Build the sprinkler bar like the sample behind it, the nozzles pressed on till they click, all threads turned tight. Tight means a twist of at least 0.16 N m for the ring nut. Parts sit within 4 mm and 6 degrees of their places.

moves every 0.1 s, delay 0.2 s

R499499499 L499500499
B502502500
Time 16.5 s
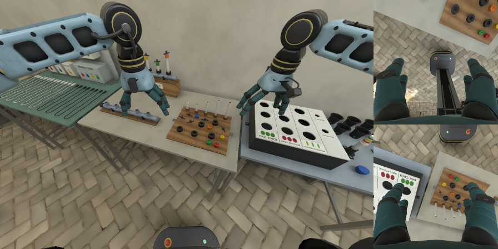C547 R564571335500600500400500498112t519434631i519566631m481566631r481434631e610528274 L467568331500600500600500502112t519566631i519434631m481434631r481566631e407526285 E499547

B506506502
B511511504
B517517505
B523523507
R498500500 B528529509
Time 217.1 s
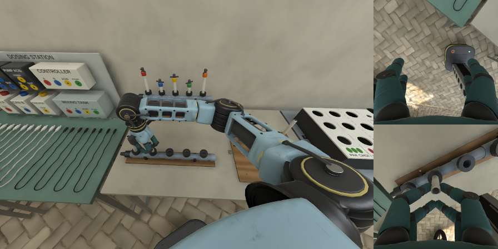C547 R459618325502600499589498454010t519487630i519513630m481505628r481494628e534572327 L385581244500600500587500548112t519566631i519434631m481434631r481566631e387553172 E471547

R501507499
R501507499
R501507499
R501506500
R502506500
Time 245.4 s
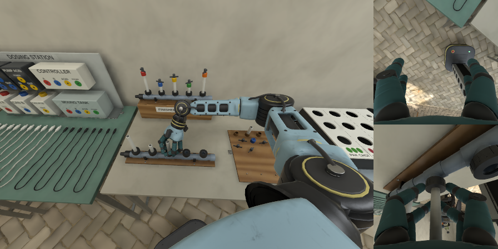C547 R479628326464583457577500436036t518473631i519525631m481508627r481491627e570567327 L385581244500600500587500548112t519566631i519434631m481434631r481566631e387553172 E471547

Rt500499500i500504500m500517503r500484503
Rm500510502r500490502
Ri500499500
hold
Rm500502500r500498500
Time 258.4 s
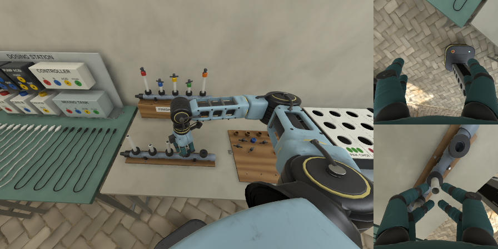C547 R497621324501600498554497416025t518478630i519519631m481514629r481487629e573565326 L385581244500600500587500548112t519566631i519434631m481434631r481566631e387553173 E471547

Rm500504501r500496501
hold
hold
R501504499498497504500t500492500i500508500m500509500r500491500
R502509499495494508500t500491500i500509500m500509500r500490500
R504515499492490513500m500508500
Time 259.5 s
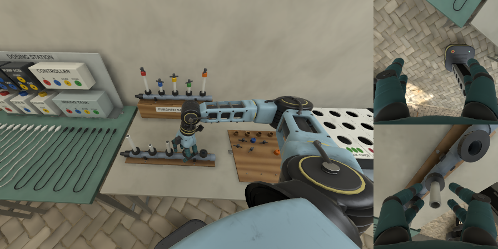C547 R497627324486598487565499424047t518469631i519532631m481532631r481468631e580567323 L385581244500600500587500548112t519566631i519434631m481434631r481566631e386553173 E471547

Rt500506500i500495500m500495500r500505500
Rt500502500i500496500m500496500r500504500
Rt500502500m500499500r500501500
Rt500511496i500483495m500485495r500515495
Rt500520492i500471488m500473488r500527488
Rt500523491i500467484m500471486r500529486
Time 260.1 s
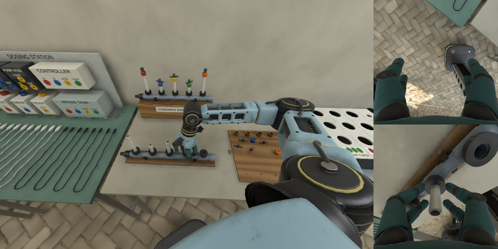C547 R498629324485598486568500427033t518475631i519524631m481522630r481478630e582568322 L385581244500600500587500548112t519566631i519434631m481434631r481566631e387553173 E471547

Rm500482490r500518490
Rt501523492i500466484m500485493r500514493
Ri500467485m500486494
Rt500522492i500468485m500487494r500513494
Rt500521493i500470487m500489494r500512494
Rt500519494i500472488m500490495r500510495
R501500500500502500500t500518494i500474489m500493496r500508496
R500500501500511500500t500517495i500475491m500494497r500507497
R499500502500523500500i500476491r500506497
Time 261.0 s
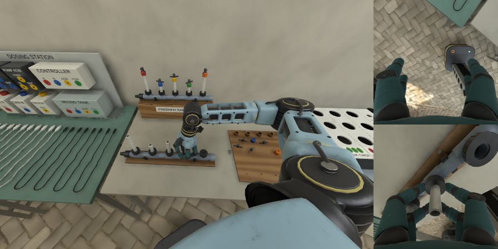C547 R498629324485598486568500427030t519477630i519522630m481505626r481494626e582568322 L385581244500600500587500548112t519566631i519434631m481434631r481566631e387553172 E471547

R499500503500532500500t500516495m500494497
R499500504500537500500i500477491m500495497r500505497
R499500504500538501500t500515496i500478492m500496498r500505498
R500500504500539501500r500504498
R500500504500539500500
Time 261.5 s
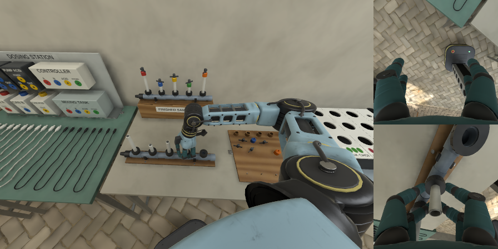C547 R497629325481598492539500408030t518477630i519523631m481506626r481494626e583568321 L385581244500600500587500548112t519566631i519434631m481434631r481566631e387553173 E471547

R501500505500539500500
R501500504500536500500t500514496i500479493m500497499r500503499
R501500504500532500500i500480493
R502500503500529500500t501513496m500498499r500502499e499499501
R502500503500528500500i500481493
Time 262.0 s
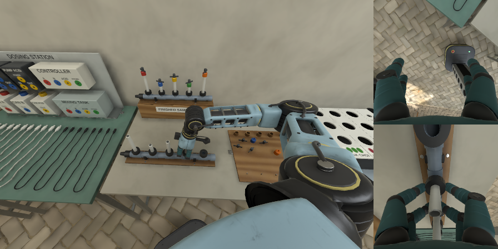C547 R496629327480598501493500400030t518476631i519523631m481506626r481494626e584569321 L385581244500600500587500548112t519566631i519434631m481434631r481566631e387553173 E471547

R502500503500527500500i500481494m500498499r500502499
R503500503500526500500
R502500502500519500500
Rt501512497
hold
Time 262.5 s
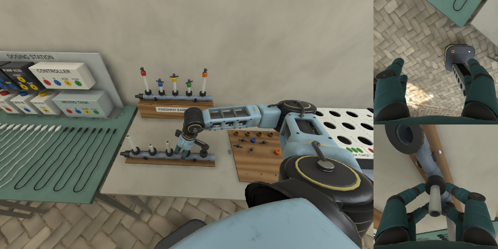C547 R497629329482598509454500411030t518477631i519523631m481507626r481493626e583569321 L385581244500600500588500548112t519566631i519434631m481434631r481566631e387553173 E471547

hold
R501500500501502501500
Ri500482494m500499500r500501500
hold
R501500500500501500500
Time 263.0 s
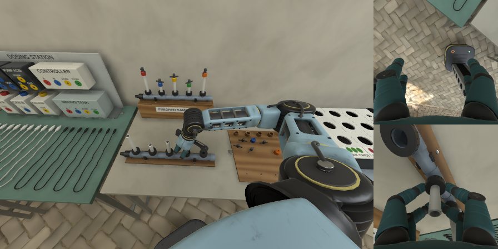C547 R497629329483598510449500414030t518476631i519523631m481507626r481493626e583569321 L385581244500600500587500548112t519566631i519434631m481434631r481566631e386553173 E471547

Rt501509498i500487496m500499500r500501500
Rt500503500i500495499m500500499
Rt500499500i500501500m500501500r500499500
Rt500497500i500503500m500503500r500497500
Rt500495500i500505500m500505501r500495500
Rt500490500i500510500m500518503r500482503
Rt501495500i500507500m500519503r500481503
Ri500503500m500516503r500484503
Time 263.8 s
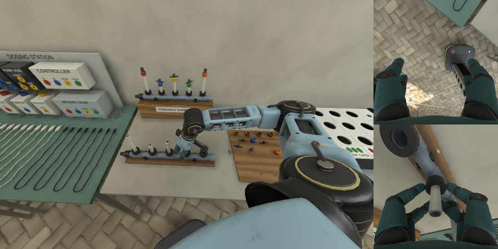C547 R497629329482598511448500415040t518472631i519527631m481511627r481489627e583569321 L385581244500600500588500548112t519566631i519434631m481434631r481566631e386553173 E471547

Rm500510502r500490502
Rt500501500i500499500
hold
hold
R501493499m500501500r500499500
R501485499
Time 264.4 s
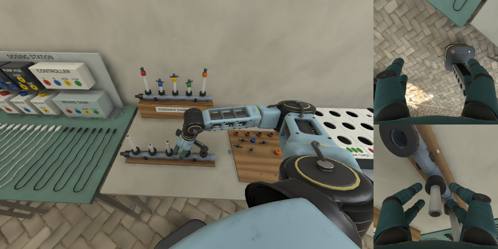C547 R497629329482598511448500415048t519468631i519532631m481530631r481470631e583569321 L385581244500600500587500548112t519566631i519434631m481434631r481566631e386553173 E471547

R501474499
R502463500
R510451502
R521445504499498499500t500505500i500495500m500495500r500505500
R541453509499496498500
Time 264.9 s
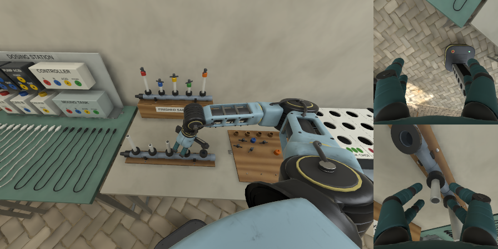C547 R497623329482598511448500415048t518468631i519532631m481531631r481469631e583567321 L385581244500600500587500548112t519566631i519434631m481434631r481566631e386553173 E471547

R560468513499494498500t500505500i500495500m500495500r500505500
R574482517499493498500t500506500i500495500m500494500r500505500
R581491519498492497500i500495500r500505500
R583495519498491496500t500503499m500496499r500504499
R583496520498491496500t500509497i500486496m500486496r500514496
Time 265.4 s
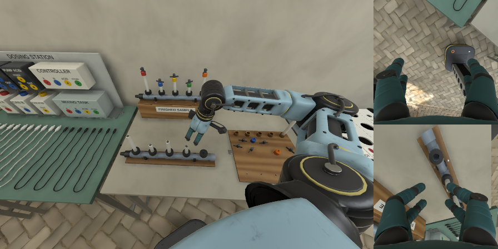C547 R513607333483598509452500412036t518475631i519526631m481526631r481474631e597558312 L385581244500600500587500548112t519566631i519434631m481434631r481566631e387553173 E471547

R583497520499491496500t500501500i500498500m500499500r500501500e530481448
R584498519499490496500
R584498519499490496500
R584498519499490495500i500503501
R584498519499490495500t500499500
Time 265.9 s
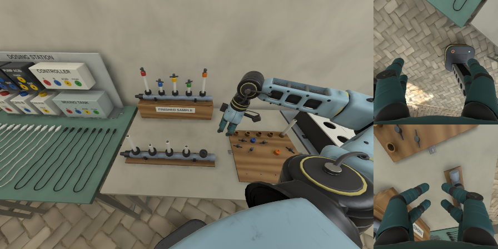C547 R545605342487599505464500407023t518480631i519519630m481519630r481481630e612549291 L385581244500600500588500548112t519566631i519434631m481434631r481566631e386553173 E471547

R584498519499490495500
R584498519499490495500
R584498519499490495500e502499492
R584498519500490494500e501502497
R584498519500490495500
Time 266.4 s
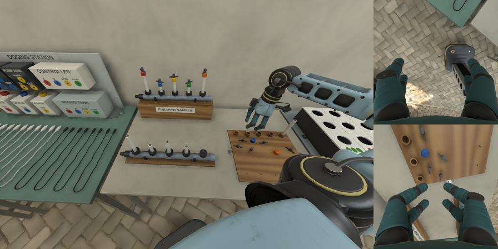C547 R578605349491600502477500403028t518478631i519522631m481522631r481478631e616545280 L385581244500600500587500548112t519566631i519434631m481434631r481566631e386553173 E471547

R584498519500491495500
R583498519500492495500
R578500517500493495500
R570502515500494496500
R554506511500495496500
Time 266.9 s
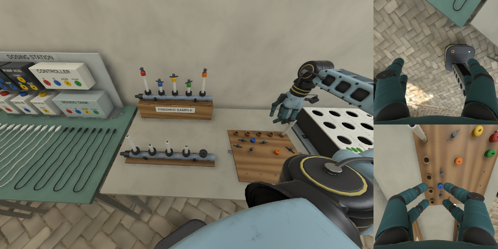C547 R611604357496600500490499401028t518478631i519522631m481522631r481478631e615546281 L385581244500600500587500548112t519566631i519434631m481434631r481566631e386553173 E471547

R538508508
R522507504
hold
R504502500
hold
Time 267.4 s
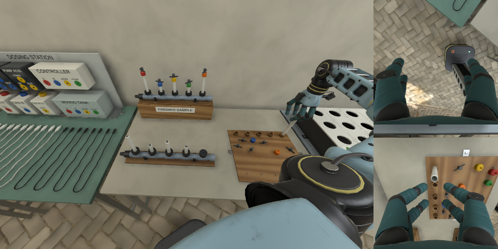C547 R631606362499600499496499400028t518478631i519522631m481522631r481478631e613548288 L385581244500600500587500548112t519566631i519434631m481434631r481566631e386553173 E471547

R501500499
hold
R500500499
R500507499
R500516499
R500528499
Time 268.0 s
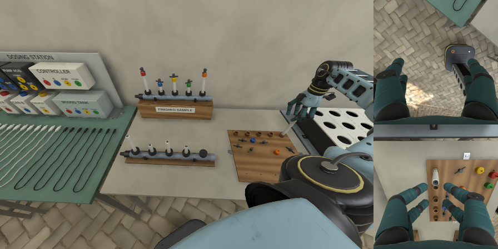C547 R632606362500600499496499400028t518478631i519522631m481522631r481478631e613548289 L385581244500600500587500548112t519566631i519434631m481434631r481566631e386553173 E471547

R500537499501500500500
R500543498
R500543498
R500536498
R500526499
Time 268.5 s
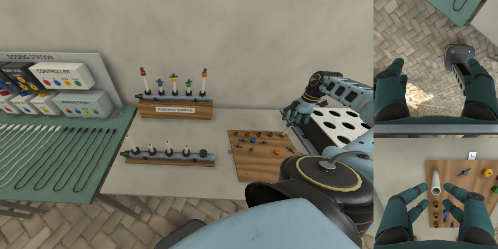C547 R632617363500600500496500400028t518478631i519522631m481522631r481478631e613549290 L385581244500600500588500548112t519566631i519434631m481434631r481566631e386553173 E471547

R500515499
hold
hold
Rt500506500i500495500m500495500r500505500
Rt500510500
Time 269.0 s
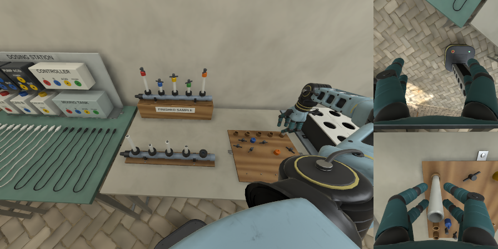C547 R632628362500600500496500400028t518478631i519522631m481522631r481478631e612550292 L385581244500600500587500548112t519566631i519434631m481434631r481566631e386553173 E471547

Rt500505500i500495500m500495500r500505500
Rt500505500i500495500m500495500r500505500
Ri500495500m500495500r500505500
Rt500502499i500496499m500497499r500503499
Rt500508496i500487494m500489495r500511495
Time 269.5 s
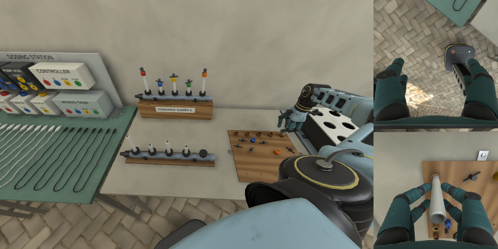C547 R632628362500600500496500400016t518485631i519517631m481517631r481483631e612550292 L385581244500600500587500548112t519566631i519434631m481434631r481566631e386553173 E471547

Rt500513494i500479490m500482491r500518491
Rt500514494i500478489m500482491r500518491
Ri500478489
Rt500515493i500477489m500486493r500513493
hold
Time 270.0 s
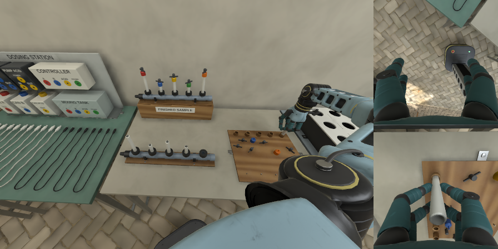C547 R632628362500600500496500400010t518488630i519514631m481506627r481494627e612550292 L385581244500600500588500548112t519566631i519434631m481434631r481566631e386553173 E471547

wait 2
Rt500510496i500484493m500493497r500507497
R499499499t500506498i500490496m500499500r500501500
hold
Ri500489496
R499499498
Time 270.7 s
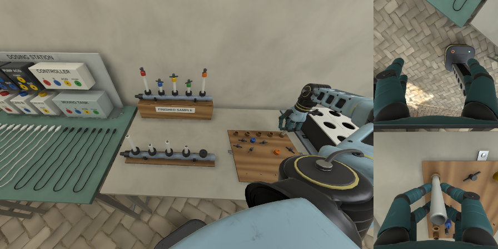C547 R632628362500600500496500400011t518488630i519515631m481506628r481494628e612550292 L385581244500600500587500548112t519566631i519434631m481434631r481566631e386553173 E471547

hold
hold
hold
R500493499
R500485499
R500471499e504499494
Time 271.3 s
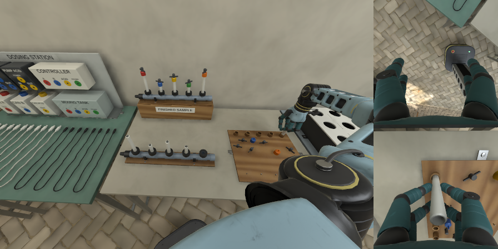C547 R632628362500600500496500400011t518487630i519515631m481506628r481493628e612550292 L385581244500600500587500548112t519566631i519434631m481434631r481566631e386553173 E471547

R496461498500499500500
R478460491500492500500
R457466483500484500500t500508497i500487495m500496498r500504498
R439476476500476500500t500509497i500485494m500494497r500506497
R429485471500470500500t500511496i500482493m500492496r500508496
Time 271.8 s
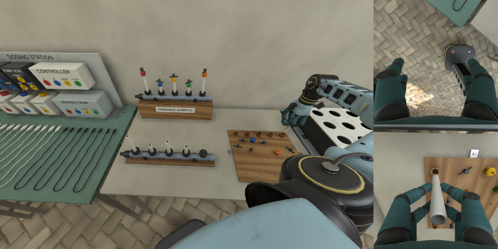C547 R628617361500600500500500400011t518487630i519515631m481506628r481493628e613549288 L385581244500600500587500548112t519566631i519434631m481434631r481566631e386553173 E471547

R423491470499466501500t500512495i500480491m500490495r500510495e505492477
R422494469499462501500t500513494i500479490m500488494r500512494e504497482
R421495469499460501500i500478490
R421495469499458501500i500479490m500489494
R420496469499457501500t500512495
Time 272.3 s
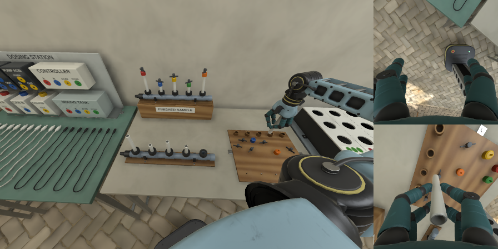C547 R604611353501600501537500407010t518488630i519514631m481505628r481494628e616544278 L385580244500600500587500548112t519566631i519434631m481434631r481566631e386553173 E471547

R420496468499456501500
R421496469499456501500
R421496469499456502500e494509525
R421496469499457502500e491515534
R421496468499458501500
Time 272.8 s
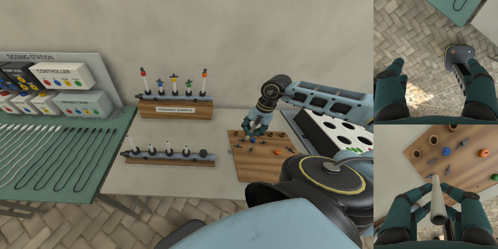C547 R573609341501600501582499442010t518488630i519514631m481505628r481494628e616544279 L385581244500600500587500548112t519566631i519434631m481434631r481566631e386553173 E471547

R421495469499460501500
R422496469499463501500
R426498471499467501500
R434500473500472501500
R448504478500480502500
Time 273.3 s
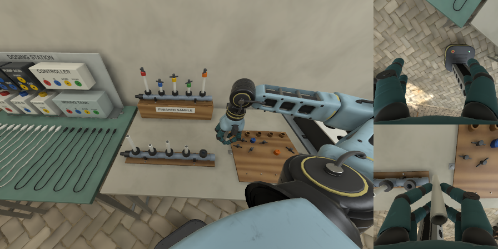C547 R542608330501600500600499494010t518488630i519514631m481505628r481494628e610551296 L385581244500600500588500548112t519566631i519434631m481434631r481566631e386553173 E471547

R464507484500487502500
R479506490499493501500
Rt500510496i500482492m500493496r500508496
Rt500506498i500488495m500498499r500502499
R500501499500499501500t500504499i500490496m500501500r500500501
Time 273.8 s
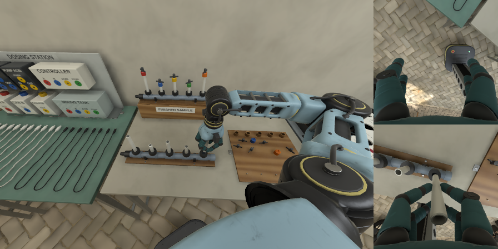C547 R522609322500600500598500521010t518488630i519514631m481505628r481494628e598558312 L385581244500600500587500548112t519566631i519434631m481434631r481566631e387553173 E471547

Rt500505498m500499499
Rr500501499
Rt500506498m500499500r500501499
hold
Rm500498499r500502499
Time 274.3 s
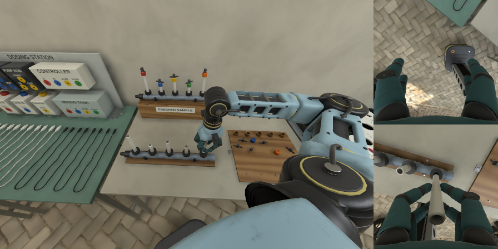C547 R521610322499600500597501523011t518487631i519514631m481507628r481493628e597558312 L385581244500600500587500548112t519566631i519434631m481434631r481566631e386553173 E471547

Rt500507498
R502500500m500498499
hold
Rt500506498
Rm500499500r500501500
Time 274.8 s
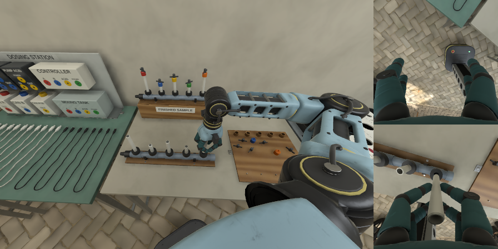C547 R521610322499600500597501523011t518487631i519515631m481507628r481493628e598558312 L385581244500600500588500548112t519566631i519434631m481434631r481566631e386553173 E471547

Ri500491497
Rt500505498
Rm500499500r500501500
R500501499i500492497m500501500r500500499
R500503499
R500505500r500500499
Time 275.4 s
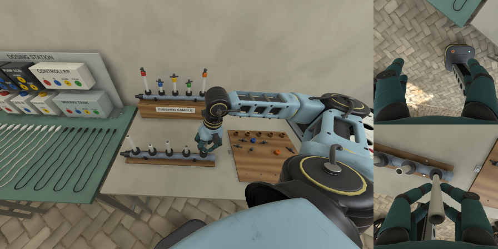C547 R522610322499600500597501523012t518487631i519515631m481507628r481492629e598558312 L385581244500600500587500548112t519566631i519434631m481434631r481566631e386553173 E471547

R500506500i500491497m500499500r500501500
R500507500t500506498i500490496m500498499r500502500
R501507499m500497499
R501507499m500498499
R501507499
